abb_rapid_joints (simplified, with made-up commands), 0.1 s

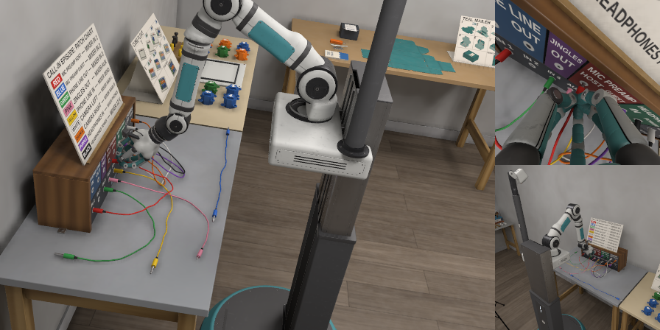R joints -2 51 121 2 -37 108, 628 16 147, 71 0 -71, -21 -95 -22, 4, tips 0 -7 143, 7 -1 143, 3 8 143, -7 11 145, -11 -5 146. Torso joints 908. Camera 221 1493 1169, 0 -84 -55, -99 -8 13
MoveAbsJ [-2.0,50.5,121.3,1.9,-36.6,107.8], v10, fine, tool0;
g_MoveTo 3.5;
Set_thumb [0.0,-7.5,142.9];
Set_index [7.4,-1.1,143.3];
Set_middle [3.1,8.0,142.6];
Set_ring [-6.8,11.3,145.5];
Set_little [-11.5,-5.2,145.5];
Set_torso [907.7];

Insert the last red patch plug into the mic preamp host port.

MoveAbsJ [-2.0,51.0,119.6,2.0,-36.8,107.8], v150, fine, tool0;
g_MoveTo 12.4;
Set_thumb [0.0,8.5,130.9];
Set_index [-18.5,5.8,122.3];
Set_middle [-9.5,-13.1,123.6];
Set_ring [10.6,-14.8,122.3];
Set_little [18.6,6.8,121.5];
